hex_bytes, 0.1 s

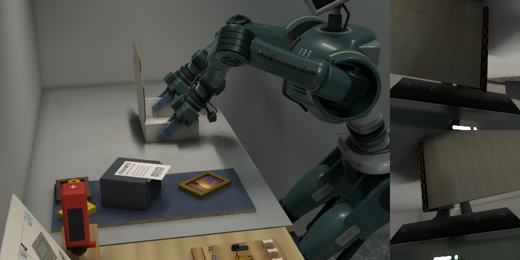R -134 668 1864, -73 66 -15, 18 -3 -98, 21. L -103 678 1651, -71 70 -12, 17 0 -99, 9. Base. Camera 1505, 0 38 93, 100 1 0

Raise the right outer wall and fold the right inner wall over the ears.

806800801800800800E53800800800800800800FF8800800800
